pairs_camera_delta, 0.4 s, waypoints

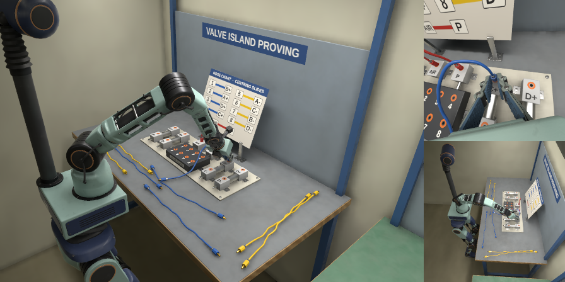R 75 76 1570, 28 37 89, 90 23 -38, 15. Base. Camera 899, 2 -88 -48

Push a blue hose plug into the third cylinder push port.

position x=+0 y=+12 z=+7 rotation rx=-0.8 ry=-0.3 rz=+0.5 grip=-15 | base forward=+0 left=+0 turn_left=+0.0
